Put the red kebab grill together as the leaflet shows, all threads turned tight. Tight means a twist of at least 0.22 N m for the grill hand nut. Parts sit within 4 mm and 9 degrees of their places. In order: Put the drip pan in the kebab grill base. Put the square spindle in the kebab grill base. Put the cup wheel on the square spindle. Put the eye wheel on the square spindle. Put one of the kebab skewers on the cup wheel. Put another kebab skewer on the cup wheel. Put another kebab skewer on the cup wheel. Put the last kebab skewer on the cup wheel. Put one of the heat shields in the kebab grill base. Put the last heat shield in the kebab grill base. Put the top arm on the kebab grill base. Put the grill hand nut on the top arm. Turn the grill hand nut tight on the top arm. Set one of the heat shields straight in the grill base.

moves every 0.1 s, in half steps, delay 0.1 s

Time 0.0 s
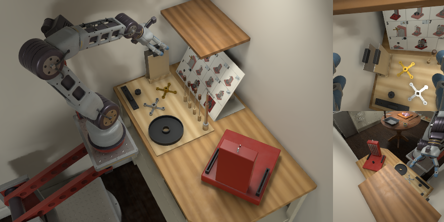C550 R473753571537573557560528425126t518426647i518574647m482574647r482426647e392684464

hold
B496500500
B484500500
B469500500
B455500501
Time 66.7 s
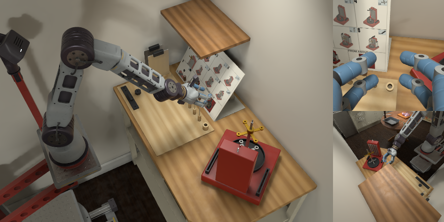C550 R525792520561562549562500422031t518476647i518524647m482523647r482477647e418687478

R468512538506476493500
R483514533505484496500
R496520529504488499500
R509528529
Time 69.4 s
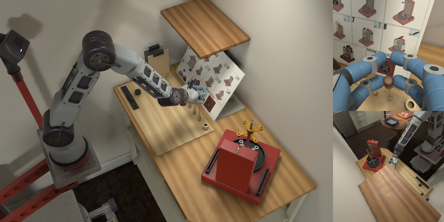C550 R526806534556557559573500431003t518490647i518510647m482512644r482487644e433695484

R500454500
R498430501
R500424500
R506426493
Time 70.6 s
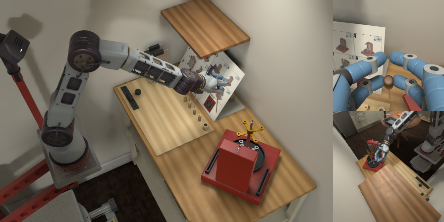C550 R547772517564558551563500422003t518490647i518510647m482512644r482487644e424689477

R577450438500514500500
R577450438500516500500
R577450438498516501500
R575450438498514501500
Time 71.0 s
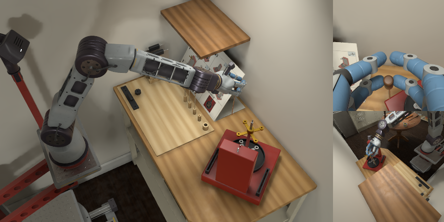C550 R565760502568559543553500415003t518490647i518510647m482512644r482487644e432694473

R577450438500514500500
R577452438500516500500
R577452438500516500500
R574450441500514500500
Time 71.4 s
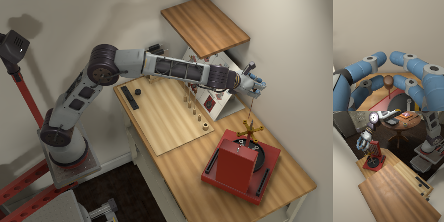C550 R580751490572559536545500411003t518490647i518510647m482512644r482487644e439699470

R571456444500514500500
R557468454500512500500
R543482466500508500500
R525496482499504498500
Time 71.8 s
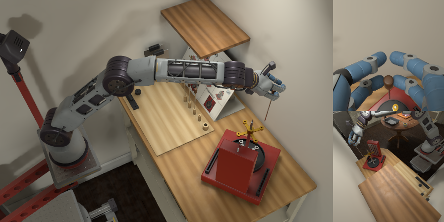C550 R593743480574560530537501407003t518490647i518510647m482512644r482487644e451709467

R513508490
hold
R501504497500502500500
hold
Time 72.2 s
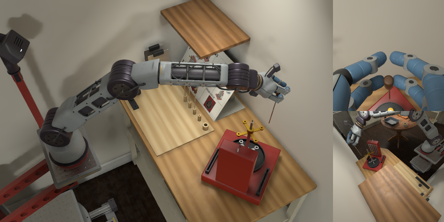C550 R595744478575560529536500407003t518490647i518510647m482512644r482487644e454713466

hold
R488502496
R475504491501500497500
R465504488
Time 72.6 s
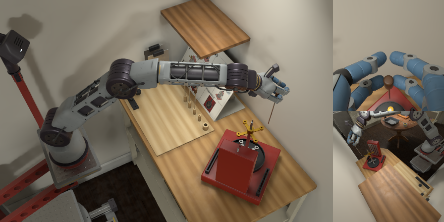C550 R594744477575560529535500406003t518490647i518510647m482512644r482487644e453711466

R467506487499500498500
R473506491
R480508493
R490510497500500500500
